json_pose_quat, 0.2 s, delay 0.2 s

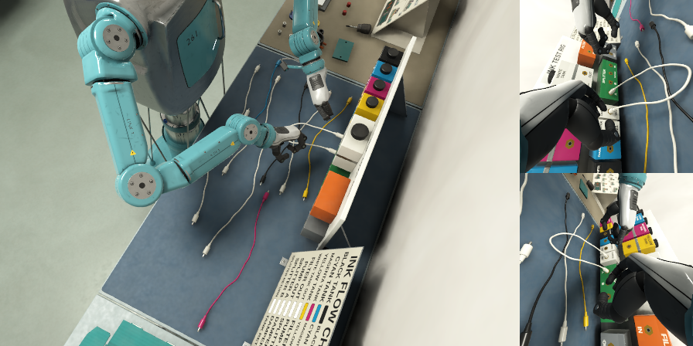R 472 -126 102, 43 -10 -90, 52 84 16, 10, tips 17 29 107, 18 65 108, 6 43 74. L 511 60 98, 49 8 -87, -47 87 -19, 11, tips 18 -29 106, 18 -66 108, 6 -44 74. Base. Camera 550 -672 1088, -13 42 -90, 91 41 6
{"right": {"position": [0.472, -0.126, 0.102], "rotation": [0.223, 0.283, 0.933, 0.016], "gripper": 0.010, "thumb": [0.017, 0.029, 0.107], "index": [0.018, 0.065, 0.108], "middle": [0.006, 0.043, 0.074]}, "left": {"position": [0.511, 0.060, 0.098], "rotation": [0.258, -0.258, 0.931, -0.028], "gripper": 0.011, "thumb": [0.018, -0.029, 0.106], "index": [0.018, -0.066, 0.108], "middle": [0.006, -0.044, 0.074]}, "base": [0.000, 0.000, 0.000]}

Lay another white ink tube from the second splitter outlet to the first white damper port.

{"right": {"position": [0.474, -0.142, 0.099], "rotation": [0.206, 0.422, 0.883, -0.013], "index": [0.017, 0.065, 0.108]}, "left": {"position": [0.505, 0.095, 0.097], "rotation": [0.234, -0.403, 0.885, 0.000], "index": [0.017, -0.065, 0.108], "middle": [0.006, -0.044, 0.075]}}
